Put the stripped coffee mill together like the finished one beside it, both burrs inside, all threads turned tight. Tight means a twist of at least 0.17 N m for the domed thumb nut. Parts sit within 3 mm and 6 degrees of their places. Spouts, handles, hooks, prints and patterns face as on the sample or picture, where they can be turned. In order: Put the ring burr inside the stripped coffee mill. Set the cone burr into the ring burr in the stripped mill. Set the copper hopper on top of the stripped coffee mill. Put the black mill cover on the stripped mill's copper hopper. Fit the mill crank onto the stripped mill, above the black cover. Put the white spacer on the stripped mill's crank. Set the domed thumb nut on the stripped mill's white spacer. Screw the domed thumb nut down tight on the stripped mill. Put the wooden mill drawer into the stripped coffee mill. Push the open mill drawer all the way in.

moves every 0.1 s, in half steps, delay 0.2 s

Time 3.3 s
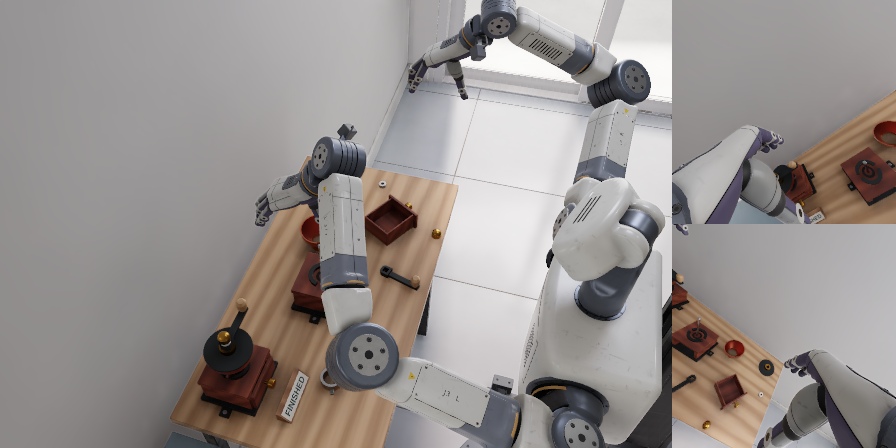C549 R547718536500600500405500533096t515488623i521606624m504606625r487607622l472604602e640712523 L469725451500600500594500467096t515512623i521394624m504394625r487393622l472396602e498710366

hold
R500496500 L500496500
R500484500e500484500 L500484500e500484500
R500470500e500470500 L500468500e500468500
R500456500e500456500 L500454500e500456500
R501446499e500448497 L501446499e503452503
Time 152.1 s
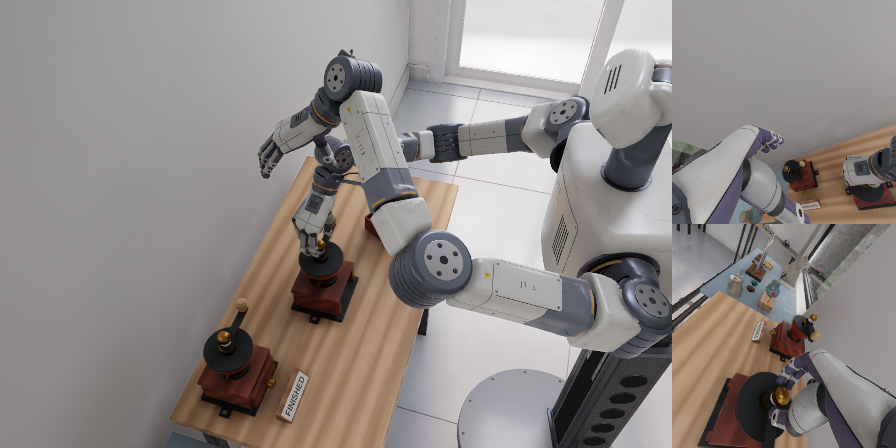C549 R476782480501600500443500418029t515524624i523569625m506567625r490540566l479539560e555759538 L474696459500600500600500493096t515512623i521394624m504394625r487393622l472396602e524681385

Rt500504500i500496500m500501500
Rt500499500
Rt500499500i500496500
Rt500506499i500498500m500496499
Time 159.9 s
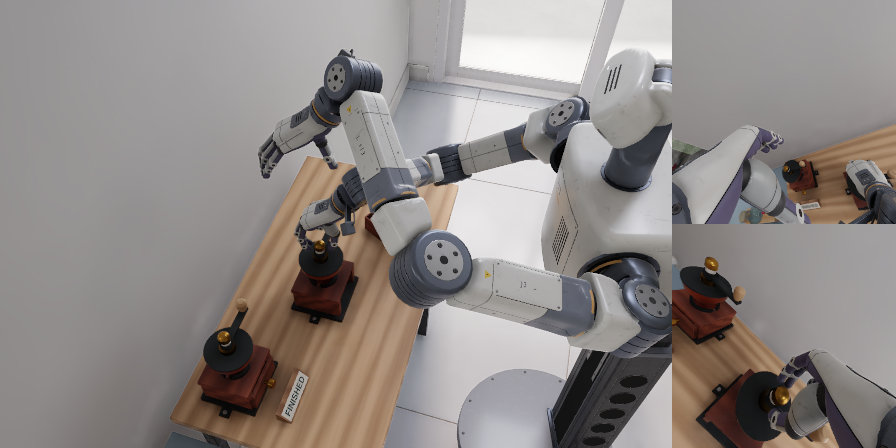C549 R476782480500600500400500508038t515521624i523573625m506573625r490540566l478539560e556767530 L474696459500600500600500493096t515512623i521394624m504394625r487393622l472396602e524681385

R500500500499458501500
R500500503499460499500
R499500501499460499500
R500500500500460500500
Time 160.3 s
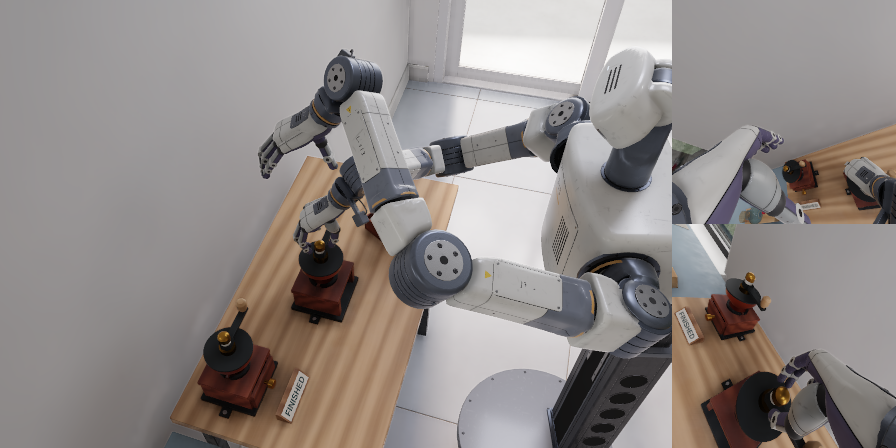C549 R476782479500600500402500481038t515521624i523573625m506573625r490540566l478539560e558766534 L474696459500600500600500493096t515512623i521394624m504394625r487393622l472396602e524681385

R500500500500460500500
R500498500500460500500
R500500500499460501500
R500500500499460501500
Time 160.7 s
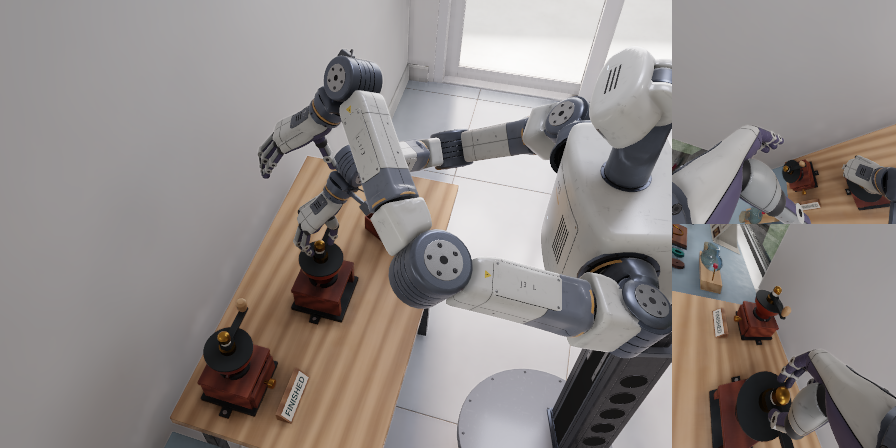C549 R476781480500600500413500451038t515521624i523573625m506573625r490540566l478539560e558763537 L474696459500600500600500493096t515512623i521394624m504394625r487393622l472396602e524681385

R500500500500462500500
R500498500500468500500
R500500500500470500500
R500500500500472500500
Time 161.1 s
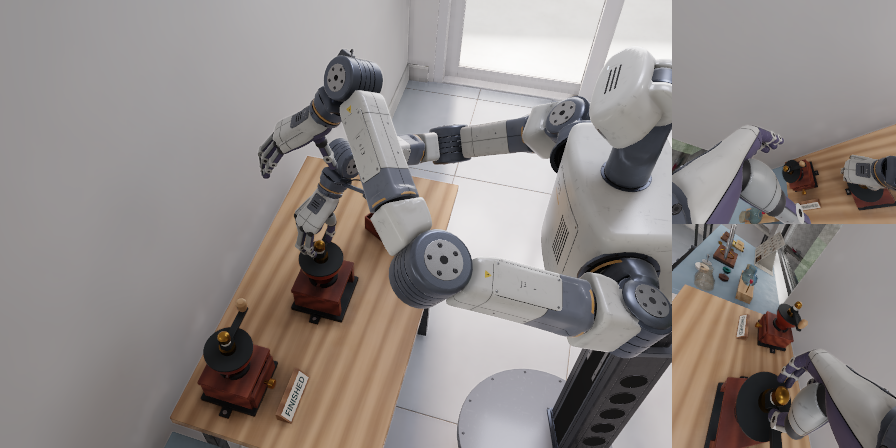C549 R476781480500600500430500428038t515521624i523573625m506573625r490540566l478539560e556760538 L474696459500600500600500493096t515512623i521394624m504394625r487393622l472396602e524681385

R500500500500480500500
hold
hold
R500500500499500499500t500501500i500498500m500498500
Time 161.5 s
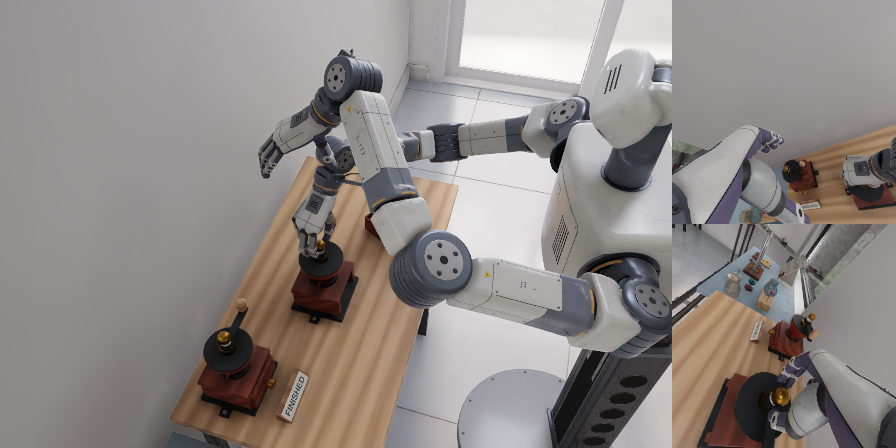C549 R476781480500600500443500418038t515521624i523573625m506573625r490540566l478539560e555759538 L474696459500600500600500493096t515512623i521394624m504394625r487393622l472396602e524681385

Rt500504500i500496500m500495500
R500500500i500496500m500495500
Rt500504500i500496500m500495500
Rt500504500i500496500m500495500
